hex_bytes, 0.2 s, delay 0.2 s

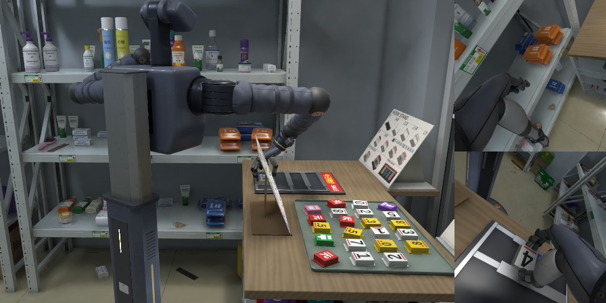R 157 535 1587, 0 100 -2, -100 0 4, 44, tips 15 19 124, 24 78 125, 6 78 126, -10 43 56, -22 42 51. L -287 243 1819, 0 100 0, -58 0 -81, 96, tips 15 12 123, 21 -106 124, 4 -106 125, -12 -107 122, -28 -104 102. Base. Camera 571, 0 26 97, 100 0 0

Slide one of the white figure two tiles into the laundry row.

8DC6ED7A37FC7FEA8369D8007BE80080081A7FF8018208038017DD8407F87FE822800800800800800800000800800800800800800800800800800800800800800800800800800
